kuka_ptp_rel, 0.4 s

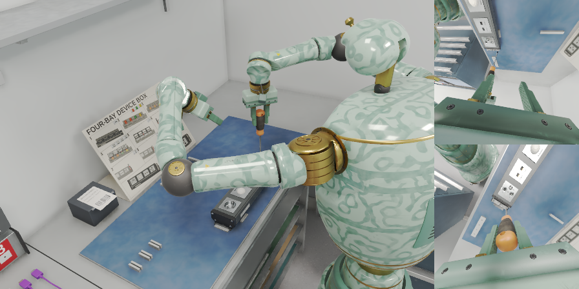R joints 117 -4 -100 73 -102 102 -118, 484 78 219, 1 0 -100, 32 95 0, 33. L joints 87 63 -58 97 147 -97 -16, 512 255 285, 12 -67 -73, 98 17 0, 55. Torso joints 281. Base. Camera -416 778 904, 72 -41 -56, -54 -84 -8

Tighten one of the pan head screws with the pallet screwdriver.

R: PTP_REL {A1 -1.05, A2 0.41, A3 0.35, A4 0.79, A5 -1.08, A6 -0.38, A7 -11.16}
R: GRIP(0.0)
L: PTP_REL {A1 0.08, A2 0.03, A3 0.03, A4 -0.05, A5 0.11, A6 -0.10, A7 0.02}
